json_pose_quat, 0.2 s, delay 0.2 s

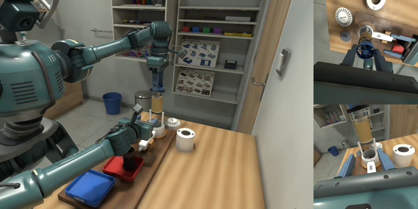R 437 159 151, -2 98 -18, 100 2 -1, 58. L 438 259 255, 0 0 -100, 0 -100 0, 44. Base. Camera 691 -402 508, -32 84 -43, 93 37 3
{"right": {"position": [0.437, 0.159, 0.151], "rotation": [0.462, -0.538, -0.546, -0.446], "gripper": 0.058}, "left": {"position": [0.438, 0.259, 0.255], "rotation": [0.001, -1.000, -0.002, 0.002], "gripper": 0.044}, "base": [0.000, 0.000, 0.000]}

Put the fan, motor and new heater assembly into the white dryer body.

{"left": {"position": [0.438, 0.257, 0.213], "rotation": [0.007, -1.000, -0.002, 0.002], "gripper": 0.032}}
